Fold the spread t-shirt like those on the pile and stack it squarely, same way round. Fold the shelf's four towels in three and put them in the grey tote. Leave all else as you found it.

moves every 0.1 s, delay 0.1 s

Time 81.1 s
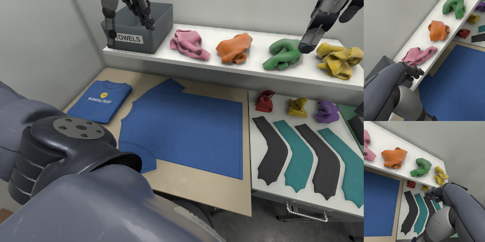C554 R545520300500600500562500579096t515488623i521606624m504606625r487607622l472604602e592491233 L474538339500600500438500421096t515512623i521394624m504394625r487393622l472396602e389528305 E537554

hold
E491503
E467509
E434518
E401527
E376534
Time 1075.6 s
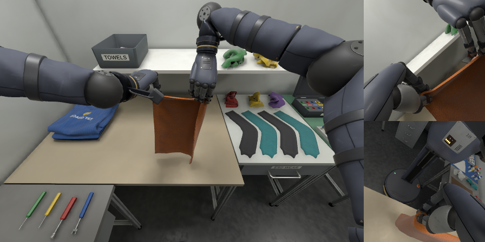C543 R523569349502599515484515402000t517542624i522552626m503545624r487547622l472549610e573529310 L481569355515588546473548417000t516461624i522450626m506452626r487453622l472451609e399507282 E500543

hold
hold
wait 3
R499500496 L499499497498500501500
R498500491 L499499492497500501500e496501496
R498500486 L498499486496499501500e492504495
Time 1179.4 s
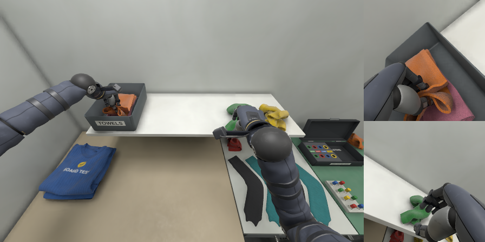C543 R552592342508588547514452587031t515524624i521569625m504570625r488570621l473572609e585625271 L423609388500600505498505400002t516466625i522449626m502450625r487453621l472451610e384568291 E500543

L501500498
L500500499500500500500
hold
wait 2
Lt503465484i498515493m503508496r500497501l500497500
Lt501484494i499498499m502497499r500492500l498488501
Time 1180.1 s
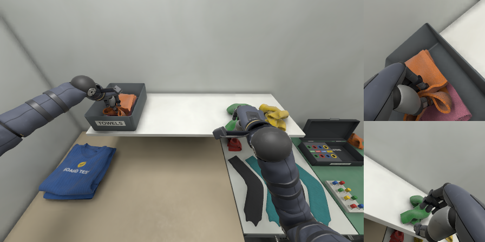C543 R552592342508588547514452587031t515524624i521569625m504570625r488570621l473572609e585625271 L424609388500600506498506400002t516466625i522449626m502450625r487453621l472451610e384568290 E500543

Lt499506499i500485500m501483500r500482501l499481501
Lt498513499i498483500m501479501r500481500l500480500
Lt499516500i498482499m502482500r501487500l501488499
Lt500511500i499489500m501491500r500491499l501494499
Lt500503500i499496500m500498500l501496499
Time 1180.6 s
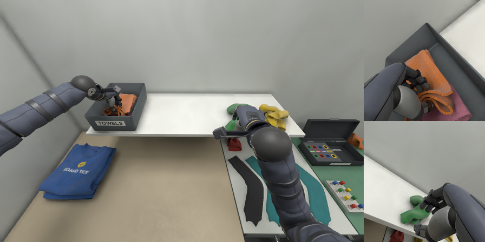C543 R552592342508588547514452587031t515524624i521569625m504570625r488570621l473572609e585625271 L424609388500600506498506400030t515476625i522432626m504430626r487433622l472430610e384568290 E500543

Lt500499500i500501500m500501500r500496500
hold
hold
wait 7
L500497500
L500493500
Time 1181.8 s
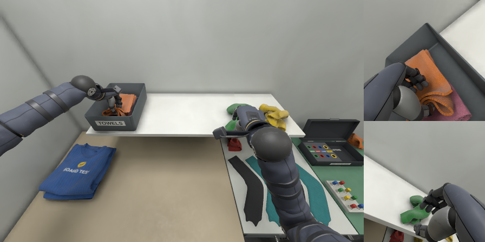C543 R552592342508588547514452587031t515524624i521569625m504570625r488570621l473572609e585625272 L424609388500600506498506400035t515478625i521429625m504428625r488428622l473426609e384568290 E500543

L500488499
L501483499
L500480499
L500479499e500489502
L500477499
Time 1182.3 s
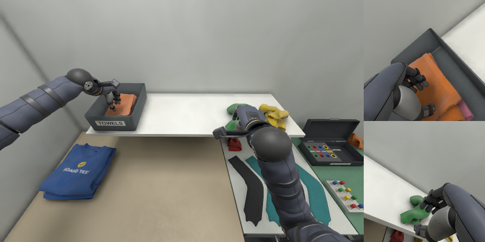C543 R552592342508588547514452587031t515524624i521569625m504570625r488570621l473572609e585625272 L424602387500600506498506400034t515478625i521429625m504428625r488428622l473426609e384566290 E500543

L500477500
L500478502
L500478503501500500500
L501478504502500500500
L500478505502500500500
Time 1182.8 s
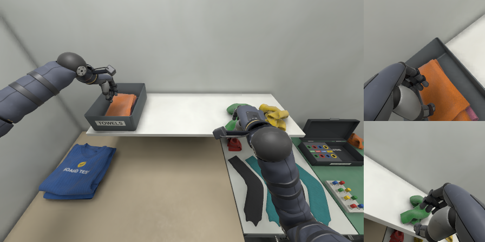C543 R552592342508588547514452587031t515524624i521569625m504570625r488570621l473572609e585625272 L423590388500600506498506400034t515478625i521429625m504428625r488428622l473426609e384561292 E500543

L500480506502500500500
L500483506502500500500
L500488505
L500492503
hold
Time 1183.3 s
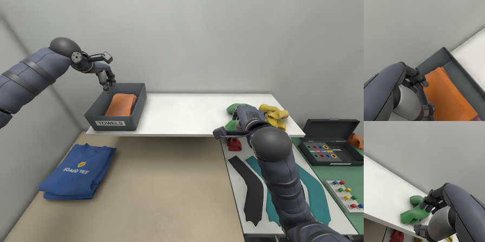C543 R552592342508588547514452587031t515524624i521569625m504570625r488570621l473572609e585625272 L423580391500600510498510400034t515478625i521429625m504428625r488428622l473426609e386558294 E500543

hold
L500500500
hold
Rt500496500i500504500m500504500r500504500l500504500 L500499500501500500500
R497500501501502500500t500490500i500510500m500510500r500510500l500510500 L501497497502501500500
R494501503502504499500 L502495492503501500500
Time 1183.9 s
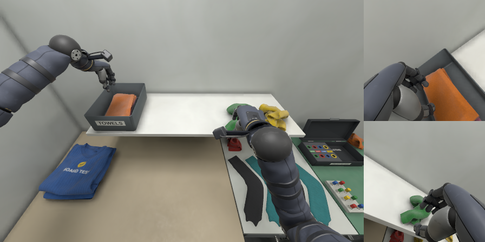C543 R552592342508588547514452587032t515524624i521570625m504570625r488571621l473573609e585625272 L424579391500599510498510401034t515478625i521429625m504428625r488428622l473426609e387557294 E500543

R490501505503507499500 L504492486505502500500
R487502506504510498500 L505490481507504499500e484499482
R486504508506512497500 L506490477509505499500
R487505510506513497500 L507490474510505499500
R490507511506513498500 L509493472509505499500
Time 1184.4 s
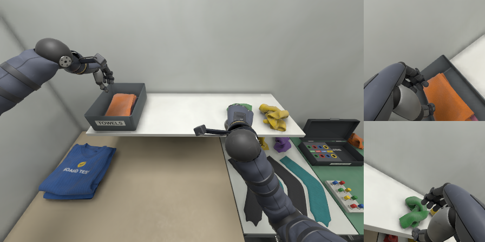C543 R547593345518584551525446580050t515514624i521579625m504579625r488580621l473582609e578626274 L426575384502598521493521403034t515478625i521429625m504428625r488428622l473426609e380558286 E500543

R493509512507513498500 L510498472508506499500
R495510513507514497500 L510500472507506498500
R497510513506514497500 L510501471507506498500
R497511513506513497500 L510502470507506498500
R498512513506513497500 L510503469506506498500
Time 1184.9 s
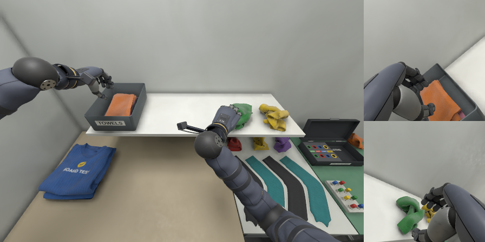C543 R544598353537576554542435563051t515514624i521579625m504579625r488580621l473582609e569627276 L432573368508592538483538409034t515478625i521429625m504428625r488428622l473426609e371560272 E500543

R502514514505514496500e492497506 L511504469506506498500
R507516515505514496500 L512506469506506498500
R512520516504514496500 L513508468506506498500
R515522516504514496500 L513510467506506499500
R516522515503512496500 L512510469506506499500
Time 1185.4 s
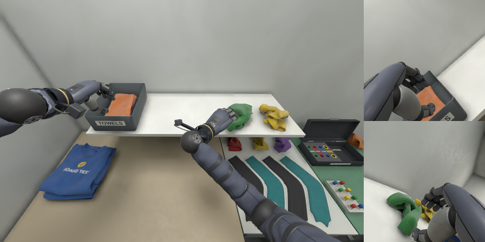C543 R548607361556567548551426544051t515514624i521579625m504579625r488580621l473582609e565626279 L438576351515587547475550417034t515478625i521429625m504428625r488428622l473426609e365560256 E500543

R516520513503511496500 L511511473505505498500
R513515510502508497500 L508509480504503499500
R509510507502505499500 L505507487503502499500
R505506504501502500500 L503504494
L501501498500501500500
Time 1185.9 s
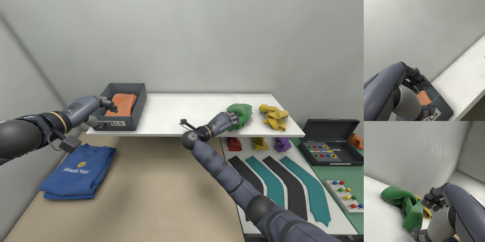C543 R555615366567562541553421532051t515514624i521579625m504579625r488580621l473582609e563625280 L442581340520582553471557423034t515478625i521429625m504428625r488428622l473426609e363558244 E500543

hold
hold
hold
hold
R500498500498499501500t500506500i500495500m500495500r500495500l500494500
R500496500496497502500
